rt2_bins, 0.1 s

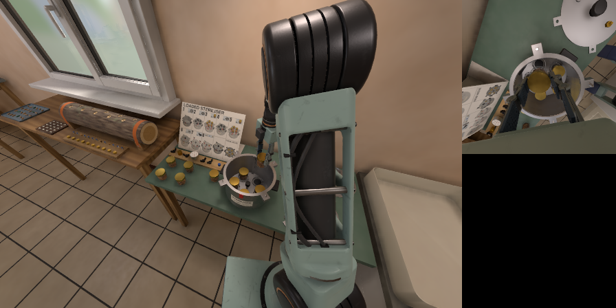R 499 49 215, 0 0 -100, -84 -54 0, 50. Base. Camera 1 144 725, 70 7 -71, 11 -99 0

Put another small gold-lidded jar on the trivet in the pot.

0 128 128 124 128 128 128 180 128 128 128
